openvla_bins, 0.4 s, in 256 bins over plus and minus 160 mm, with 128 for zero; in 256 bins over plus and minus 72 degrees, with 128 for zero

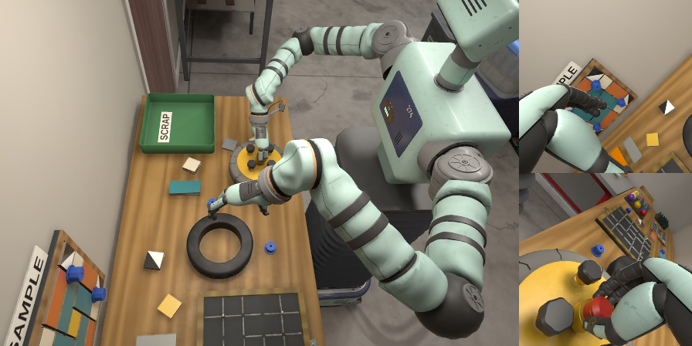R 5 -59 1122, -8 56 83, 7 83 -55, 18, tips 14 24 104, 20 55 105, 5 55 105. L -38 76 656, -9 56 83, 99 -1 11, 81, tips 13 10 103, 20 -89 104, 5 -89 105. Base. Camera 1898, 9 -56 -83

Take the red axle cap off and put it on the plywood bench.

129 126 125 128 128 128 9 128 130 127 128 127 127 128 128 128 128 128 128 128 128 128 255 128 128 128 128 128 128 128 128 128 128 128 128
